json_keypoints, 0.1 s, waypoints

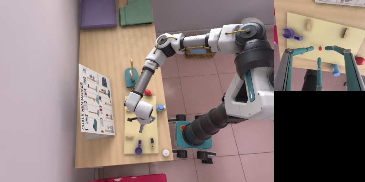R 429 29 848, -1 1 -100, -25 -97 0, 47, tips 0 -30 199, 26 15 200, -25 15 200. Camera 438 299 2063, 4 -37 -93, -100 -6 -2
{"arm": {"points": [429.5, 28.0, 968.2, 437.1, 61.0, 848.3, 420.7, -3.6, 848.0], "thumb": [0.0, -29.8, 199.3], "index": [25.9, 15.1, 199.6], "middle": [-25.5, 14.9, 199.6]}}

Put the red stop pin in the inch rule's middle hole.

{"arm": {"points": [430.7, 23.7, 937.2, 438.7, 56.5, 817.4, 422.4, -7.9, 817.1], "thumb": [0.0, -29.6, 199.3], "index": [27.1, 15.7, 198.9]}}
